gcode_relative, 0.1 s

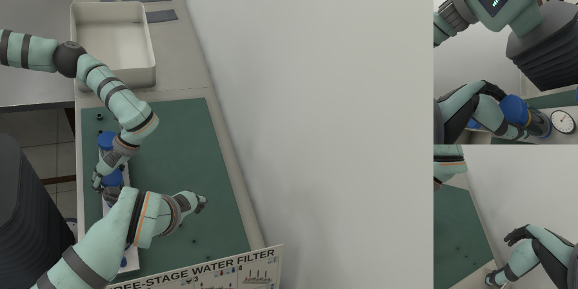R 537 -281 360, 0 0 -100, 89 46 0, 66, tips 13 0 105, 18 79 105, 3 78 105. L 400 -74 192, 0 1 -100, 82 57 0, 62, tips 17 0 105, 16 -75 105, 3 -75 106. Base. Camera 462 -525 985, 25 53 -81, 96 -24 14

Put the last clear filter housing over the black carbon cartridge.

T1 G91 G1 X0.0 Y0.0 Z0.0 A0.0 B0.0 C0.0 S66.5
T2 G91 G1 X-0.2 Y0.4 Z-0.3 A0.1 B0.0 C11.2 S67.2
T2 M100 (thumb) -0.5 -1.1 0.0
